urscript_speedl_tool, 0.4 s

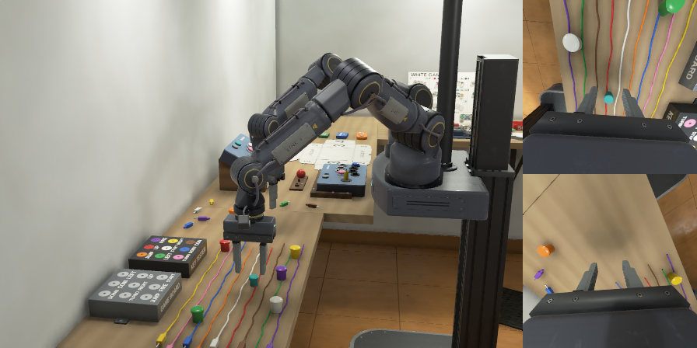R 2 549 1606, 1 100 1, 75 0 -66, 46. L -34 578 1235, 0 100 0, -98 0 20, 46. Base. Camera 640, 0 28 96, 100 2 0

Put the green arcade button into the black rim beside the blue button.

speedl(in_tool([0.001, -0.001, 0.001, 0.00, 0.00, 0.00]), a=5) # right
rq_move(149) # right
speedl(in_tool([-0.001, 0.001, 0.000, 0.00, 0.00, 0.00]), a=5) # left
rq_move(149) # left
set_base([0.069, 0.126, -0.002])
